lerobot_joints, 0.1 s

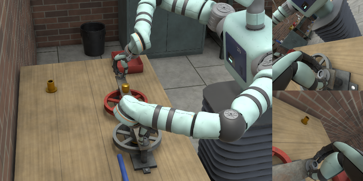R joints 100 61 -93 113 103 -114 166, 515 -220 115, 0 1 -100, 61 -80 0, 27, tips 13 20 104, 18 59 105, 4 59 105. L joints 75 58 -58 75 158 -114 -54, 514 223 115, 0 -1 -100, 56 83 -1, 27, tips 13 -20 105, 18 -59 105, 4 -59 105. Torso joints 217. Base. Camera 761 1247 970, -18 -83 -53, -98 21 0
{"right_j1.pos": 99.8, "right_j2.pos": 60.9, "right_j3.pos": -93.2, "right_j4.pos": 113.2, "right_j5.pos": 102.7, "right_j6.pos": -114.0, "right_j7.pos": 165.9, "right_grip.pos": 33, "right_thumb_x.pos": 12.7, "right_thumb_y.pos": 19.6, "right_thumb_z.pos": 104.3, "right_index_x.pos": 17.6, "right_index_y.pos": 59.3, "right_index_z.pos": 105.5, "right_middle_x.pos": 3.9, "right_middle_y.pos": 59.0, "right_middle_z.pos": 105.3, "left_j1.pos": 74.9, "left_j2.pos": 58.1, "left_j3.pos": -57.7, "left_j4.pos": 74.9, "left_j5.pos": 158.0, "left_j6.pos": -113.5, "left_j7.pos": -54.4, "left_grip.pos": 33, "left_thumb_x.pos": 12.5, "left_thumb_y.pos": -19.5, "left_thumb_z.pos": 104.8, "left_index_x.pos": 17.6, "left_index_y.pos": -58.8, "left_index_z.pos": 104.9, "left_middle_x.pos": 3.9, "left_middle_y.pos": -58.9, "left_middle_z.pos": 105.3, "t1.pos": 216.8, "forward.pos": 0.0, "left.pos": 0.0, "turn_left.pos": 0.0}

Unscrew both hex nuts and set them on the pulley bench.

{"right_j1.pos": 101.0, "right_j2.pos": 59.8, "right_j3.pos": -94.3, "right_j4.pos": 111.9, "right_j5.pos": 105.7, "right_j6.pos": -115.7, "right_j7.pos": 169.0, "right_grip.pos": 33, "right_thumb_x.pos": 13.2, "right_thumb_y.pos": 19.7, "right_thumb_z.pos": 104.3, "right_index_x.pos": 18.5, "right_index_y.pos": 59.6, "right_index_z.pos": 105.5, "right_middle_x.pos": 3.9, "right_middle_y.pos": 59.2, "right_middle_z.pos": 105.4, "left_j1.pos": 75.8, "left_j2.pos": 57.4, "left_j3.pos": -58.6, "left_j4.pos": 74.5, "left_j5.pos": 158.7, "left_j6.pos": -116.1, "left_j7.pos": -54.8, "left_grip.pos": 34, "left_thumb_x.pos": 12.7, "left_thumb_y.pos": -19.6, "left_thumb_z.pos": 104.8, "left_index_x.pos": 17.6, "left_index_y.pos": -58.9, "left_index_z.pos": 105.4, "left_middle_x.pos": 3.9, "left_middle_y.pos": -58.9, "left_middle_z.pos": 105.3, "t1.pos": 216.8, "forward.pos": 0.1, "left.pos": 0.1, "turn_left.pos": 0.0}
